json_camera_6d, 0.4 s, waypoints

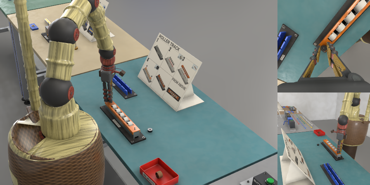R -157 25 2328, 0 84 54, -31 51 -80, 23. Camera 1372, 0 -84 -55
{"arm": {"position": [-0.157, 0.025, 2.328], "rotation": [0.950, 0.168, -0.262, -0.311, 0.515, -0.799], "gripper": 0.023}}

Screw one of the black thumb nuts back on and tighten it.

{"arm": {"position": [-0.159, 0.026, 2.329], "rotation": [0.342, 0.512, -0.788, -0.940, 0.184, -0.288], "gripper": 0.014}}
